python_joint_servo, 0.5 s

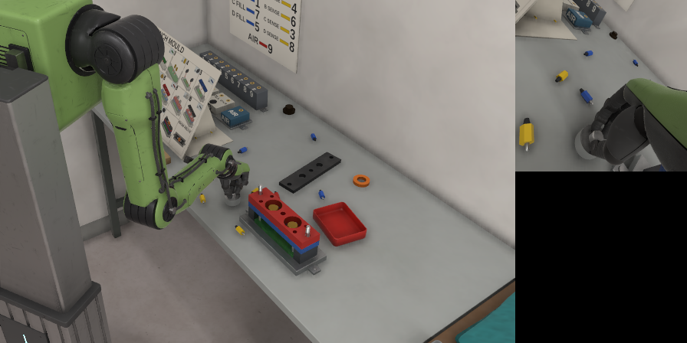R joints -5 2 87 -43 3, 462 -173 43, 4 0 -100, 100 -4 4, 10, tips 15 34 124, 24 60 125, 6 58 124, -10 41 58. Torso joints 896. Base. Camera -690 -752 1085, 73 32 -60, 42 -91 2
arm.servo_j([-0.082, 0.035, 1.525, -0.757, 0.061])
arm.gripper.move(0.010)
arm.move_thumb(0.015, 0.034, 0.124)
arm.move_index(0.024, 0.060, 0.125)
arm.move_middle(0.006, 0.058, 0.124)
arm.move_ring(-0.010, 0.041, 0.058)
torso.move(0.896)
base.move(0.000, 0.000, 0.000)

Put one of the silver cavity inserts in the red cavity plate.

arm.servo_j([-0.142, 0.128, 1.924, -1.102, 0.200])
arm.gripper.move(0.000)
arm.move_thumb(0.017, 0.049, 0.118)
arm.move_index(0.022, 0.050, 0.122)
arm.move_middle(0.006, 0.052, 0.122)
arm.move_ring(-0.010, 0.044, 0.056)
base.move(0.000, 0.000, 0.001)
